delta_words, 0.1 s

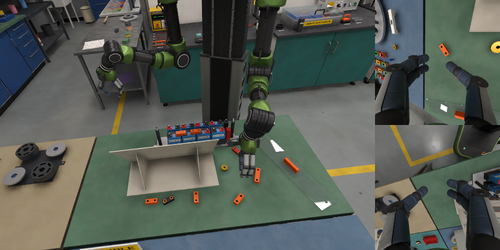R -423 595 891, 0 100 0, 99 0 -11, 38, tips 0 -28 146, 12 26 147, -12 26 146. L 167 705 470, -15 87 -46, -6 46 89, 33, tips 0 26 145, 12 -25 146, -12 -25 146. Base. Camera 859, -5 69 73, 100 7 0

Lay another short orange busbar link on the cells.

R right 0 tipaway 0 close 1t500500500i500500500m500500500 L left 3 down 16 near 18 tipaway 6 ccw 11 tipleft 3 open 1t500499499i500500500m500500499 B500500500
